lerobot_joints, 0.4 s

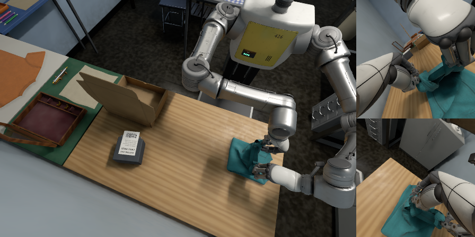R joints 89 25 -70 95 91 -71 0, 579 120 110, -1 -27 -96, 5 96 -27, 0, tips 19 52 131, 26 62 136, 5 58 135, -11 53 131. L joints 67 46 -44 77 118 -72 -55, 707 115 110, -2 -30 -95, 4 95 -31, 0, tips 20 -55 129, 26 -64 137, 7 -59 135, -11 -54 132. Torso joints 582. Base. Camera 902 -184 812, -41 -13 -90, -33 95 1
{"right_j1.pos": 89.1, "right_j2.pos": 25.4, "right_j3.pos": -70.1, "right_j4.pos": 95.5, "right_j5.pos": 91.3, "right_j6.pos": -71.3, "right_j7.pos": 0.4, "right_grip.pos": 0, "right_thumb_x.pos": 19.0, "right_thumb_y.pos": 51.7, "right_thumb_z.pos": 131.2, "right_index_x.pos": 26.4, "right_index_y.pos": 62.2, "right_index_z.pos": 136.4, "right_middle_x.pos": 4.8, "right_middle_y.pos": 57.9, "right_middle_z.pos": 134.5, "right_ring_x.pos": -11.1, "right_ring_y.pos": 52.9, "right_ring_z.pos": 131.2, "left_j1.pos": 66.7, "left_j2.pos": 45.6, "left_j3.pos": -44.5, "left_j4.pos": 77.1, "left_j5.pos": 118.3, "left_j6.pos": -72.0, "left_j7.pos": -55.1, "left_grip.pos": 0, "left_thumb_x.pos": 19.7, "left_thumb_y.pos": -55.0, "left_thumb_z.pos": 129.1, "left_index_x.pos": 25.9, "left_index_y.pos": -64.4, "left_index_z.pos": 136.5, "left_middle_x.pos": 7.1, "left_middle_y.pos": -59.3, "left_middle_z.pos": 134.6, "left_ring_x.pos": -11.3, "left_ring_y.pos": -54.1, "left_ring_z.pos": 131.5, "t1.pos": 581.8, "forward.pos": 0.0, "left.pos": 0.0, "turn_left.pos": 0.0}

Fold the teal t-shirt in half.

{"right_j1.pos": 88.8, "right_j2.pos": 21.3, "right_j3.pos": -71.9, "right_j4.pos": 91.8, "right_j5.pos": 89.6, "right_j6.pos": -70.8, "right_j7.pos": 0.4, "right_grip.pos": 0, "right_thumb_x.pos": 22.8, "right_thumb_y.pos": 85.7, "right_thumb_z.pos": 109.0, "right_index_x.pos": 19.7, "right_index_y.pos": 33.2, "right_index_z.pos": 122.1, "right_middle_x.pos": 5.3, "right_middle_y.pos": 45.5, "right_middle_z.pos": 127.9, "right_ring_x.pos": -11.1, "right_ring_y.pos": 52.8, "right_ring_z.pos": 131.2, "left_j1.pos": 63.9, "left_j2.pos": 45.9, "left_j3.pos": -43.0, "left_j4.pos": 75.2, "left_j5.pos": 119.1, "left_j6.pos": -73.0, "left_j7.pos": -59.2, "left_grip.pos": 0, "left_thumb_x.pos": 22.7, "left_thumb_y.pos": -83.6, "left_thumb_z.pos": 110.8, "left_index_x.pos": 20.0, "left_index_y.pos": -33.6, "left_index_z.pos": 121.6, "left_middle_x.pos": 6.0, "left_middle_y.pos": -46.2, "left_middle_z.pos": 127.6, "left_ring_x.pos": -11.3, "left_ring_y.pos": -54.0, "left_ring_z.pos": 131.6, "t1.pos": 581.7, "forward.pos": -0.1, "left.pos": 0.0, "turn_left.pos": 0.0}
